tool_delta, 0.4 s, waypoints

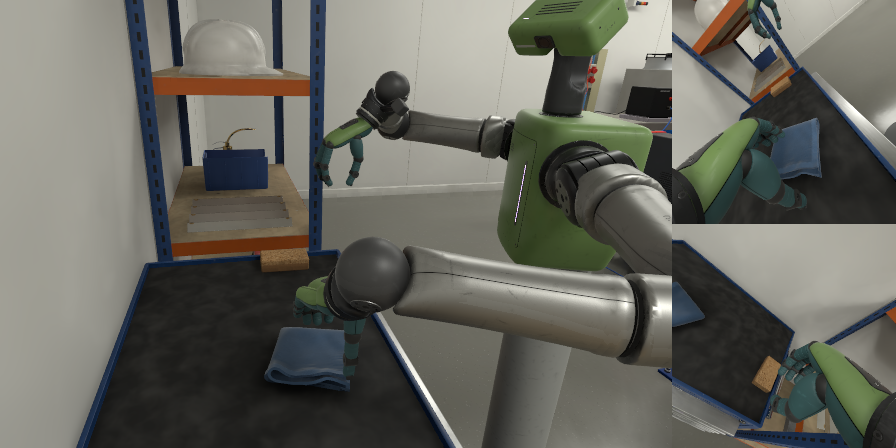R 14 249 929, -5 100 0, -97 -5 -24, 31, tips 15 24 124, 21 70 125, 4 70 125, -13 71 122, -28 73 109. L 11 373 520, -5 99 16, 33 17 -93, 90, tips 15 6 124, 21 -99 125, 4 -99 125, -12 -100 122, -28 -100 105. Camera 464, 1 35 93, 100 -3 0

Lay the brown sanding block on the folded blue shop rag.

R490483495500500500501t500500500i500500500m500500500r500500500l500500500 L526492518495493447499t500499500m500501500r500500500l500501500
